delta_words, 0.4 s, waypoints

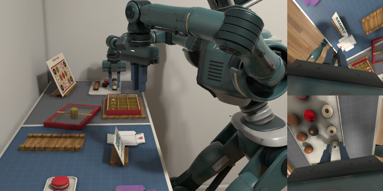R -133 439 1575, 1 100 2, 100 -1 9, 25. L -9 262 928, 1 100 0, -72 1 70, 16. Base. Camera 467, 1 30 96, 100 -2 0

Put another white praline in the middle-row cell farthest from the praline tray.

R right 10 up 38 near 59 tipleft 1 close 1 L right 1 up 1 tipleft 1 B500500500
